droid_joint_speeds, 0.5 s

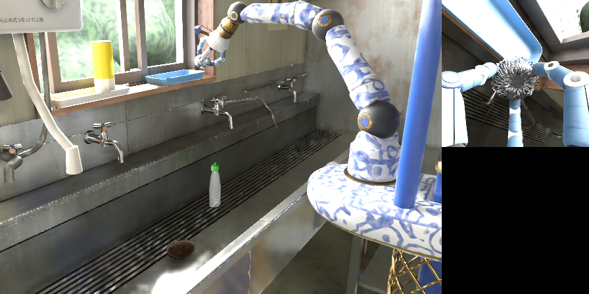R joints 30 37 40 60 143 -46 -95, 767 -121 542, 71 -14 -69, 12 -94 31, 56, tips 0 -38 146, 32 17 146, -30 16 146. Torso joints 489. Camera -205 1181 716, 54 -78 -31, -82 -57 0

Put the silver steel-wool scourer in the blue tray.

[-0.25, 0.39, 0.06, -0.69, -0.12, -0.15, -0.37, 0.71, 0.000, 0.000, 0.000, 0.000, 0.000, 0.000, 0.000, 0.000, 0.000, 0.000]
